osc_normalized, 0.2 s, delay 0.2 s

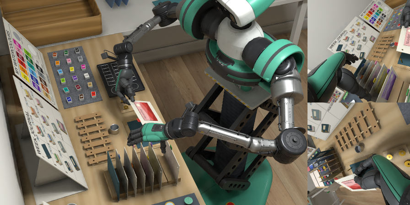R 413 -187 129, 12 98 -16, 44 -20 -88, 0, tips 15 41 124, 23 52 126, 6 53 125, -10 43 56, -22 41 51. L 539 90 206, 12 -19 -98, -56 80 -22, 96, tips 15 12 123, 21 -106 124, 4 -106 125, -13 -107 122, -28 -104 102. Base. Camera 1242 1022 1553, -44 -56 -70, -79 61 1

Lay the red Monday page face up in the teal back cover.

[0.009, -0.008, -0.103, 0.065, 0.201, -0.021, 0.99, 0.000, 0.000, 0.000, 0.000, 0.000, 0.000, 0.000, 0.000, 0.000, 0.000, 0.000, 0.000, 0.000, 0.000, 0.000, 0.000, 0.000, 0.000, 0.000, 0.000, 0.000, -1.00, 0.000, 0.000, 0.000, 0.000, 0.000, 0.000, 0.000, 0.000, 0.000, 0.000, 0.000, 0.000, 0.000, 0.000, 0.000, 0.000, 0.000, 0.000]
